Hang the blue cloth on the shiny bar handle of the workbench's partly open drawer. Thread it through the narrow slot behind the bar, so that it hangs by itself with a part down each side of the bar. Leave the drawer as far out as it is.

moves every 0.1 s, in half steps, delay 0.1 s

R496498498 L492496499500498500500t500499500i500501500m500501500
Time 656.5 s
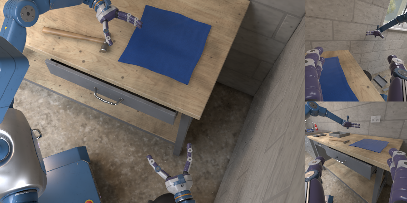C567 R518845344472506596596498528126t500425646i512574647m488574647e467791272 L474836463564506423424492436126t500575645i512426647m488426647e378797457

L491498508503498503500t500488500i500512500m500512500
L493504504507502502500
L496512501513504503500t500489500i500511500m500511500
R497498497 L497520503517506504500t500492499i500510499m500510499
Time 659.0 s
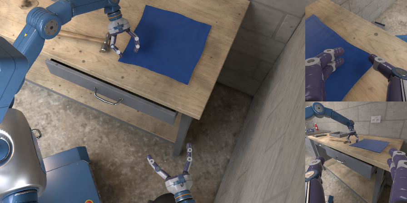C567 R519845344472507596596498528126t500425646i512574647m488574647e467791272 L476873465533567433406515468049t500534646i512467646m488467646e397802450

hold
hold
L492500496
L493504498
L493506498
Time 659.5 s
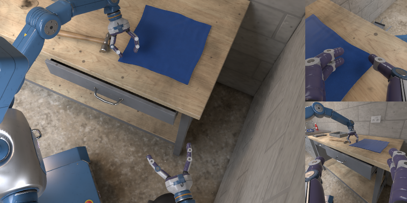C567 R519845344472507596596498528126t500425646i512574647m488574647e467791272 L475873464533567433406515468049t500534646i512467646m488467646e397802450

L493506498
L493506498
L493506498
L492506496
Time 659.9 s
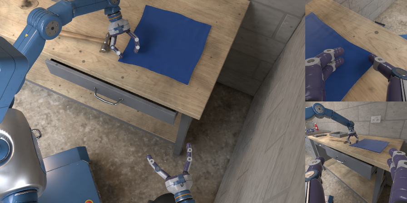C567 R519845344472507596596498528126t500425646i512574647m488574647e467791272 L476875465533567433406514468049t500534646i512467646m488467646e398803450

L492506496
L493506498
L493506498
L492508499
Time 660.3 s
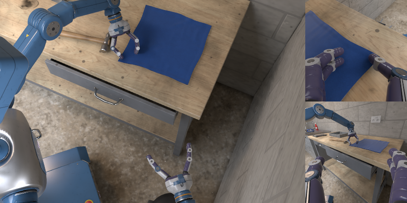C567 R519845344472507596596498528126t500425646i512574647m488574647e467791272 L476877465533567433406515468049t500534646i512467646m488467646e398804450

L490508498
L492508496
R494498499 L493496498
L493496498
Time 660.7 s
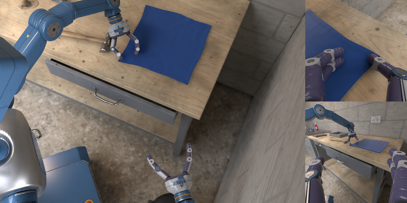C567 R518845344472506596596498528126t500425646i512574647m488574647e467791272 L476878464533567433406514468049t500533645i512467646m488467647e399805451

hold
Lt500501500
Lt500501500
hold
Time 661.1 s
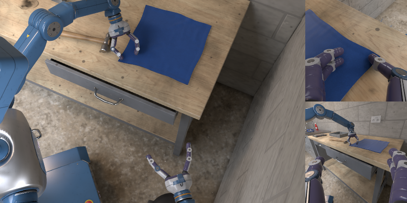C567 R518845344472507596596498528126t500425646i512574647m488574647e467791272 L476878464533567433406514468049t500533645i512467646m488467647e399805450

R497498497 Lt500495500i500506500m500506500
L493500498t500488500i500512500m500512500
L493502498502500499500i500512500m500512500
L493502498502502496500t500488500i500512500m500512500
L490502498502504496500i500507500
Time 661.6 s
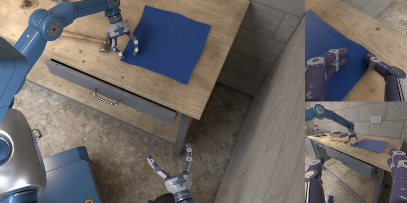C567 R518845344472507596596498528126t500425646i512574647m488574647e467791272 L476878465533567433406516469030t500523645i512478647m488475647e399805450

L490502498503504497500t500491497i500507498m500509498
L492502496503502497500t500482492i500514495m500517494
L492502496502502496500t500476488i500519492m500523491
L492500499502504496500t500482491i500515494m500519493
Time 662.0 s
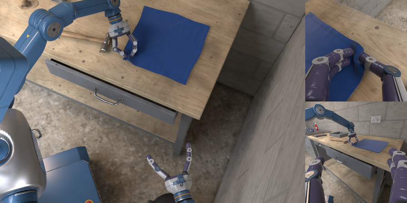C567 R518845344472506596596498528126t500425646i512574647m488574647e467791272 L476878464534567433406519472006t500509641i512489644m488484645e399805450

L492500499503504495500t500491496i500509497m500512496
L492500496503506495500t500495499i500502500m500510497
L490500498505506493500t500497500i500500501m500508498
L493500498505508493500t500499501i500499501m500506499
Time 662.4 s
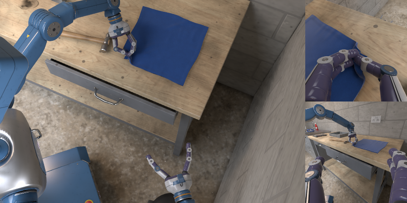C567 R518845344472507596596498528126t500425646i512574647m488574647e467791272 L476878465533566433406524477000t500504640i512497642m488488644e399805451

L493500498505508491500t500501502i500498502m500505500
L493500498505508491500t500499501i500500501m500506499
Lt500491496i500506498m500512496
L492500496502502499500t500485492i500512495m500517493
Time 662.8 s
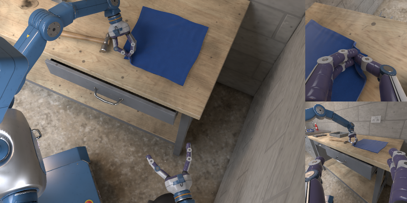C567 R518845344472507596596498528126t500425646i512574647m488574647e467791272 L476878465534567433406531484000t500505642i512495644m488489645e399805451

Lt500485492
Lt500485492i500510495m500518493
hold
Lt500485491i500510495m500518492
L495496497t500484491
L495484497500498503500
L493466498498500504500
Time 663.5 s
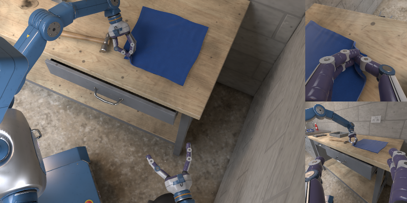C567 R518845344472507596596498528126t500425646i512574647m488574647e467791272 L476878465533567433406531485000t500504642i512499643m488489645e399805451

L492440496495500507500
L491422495494500508500m500519492
L490408490494502508500
L486396486492502509500
